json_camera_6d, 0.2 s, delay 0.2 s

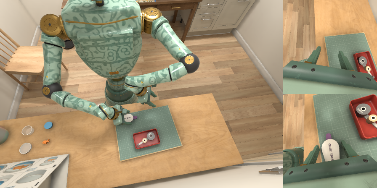R -79 149 876, 58 28 77, 22 85 -47, 71. L 77 41 843, 60 45 66, -13 87 -48, 58. Base. Camera 1727, 2 -48 -88
{"right": {"position": [-0.079, 0.149, 0.876], "rotation": [0.786, -0.440, -0.435, 0.216, 0.854, -0.474], "gripper": 0.071}, "left": {"position": [0.077, 0.041, 0.843], "rotation": [0.789, -0.203, -0.580, -0.128, 0.869, -0.478], "gripper": 0.058}, "base": [0.000, 0.000, 0.000]}

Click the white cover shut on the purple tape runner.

{"right": {"position": [-0.081, 0.144, 0.865], "rotation": [0.785, -0.440, -0.435, 0.216, 0.853, -0.475], "gripper": 0.071}, "left": {"position": [0.077, 0.041, 0.844], "rotation": [0.789, -0.203, -0.580, -0.128, 0.869, -0.478], "gripper": 0.058}, "base": [0.000, 0.000, 0.000]}
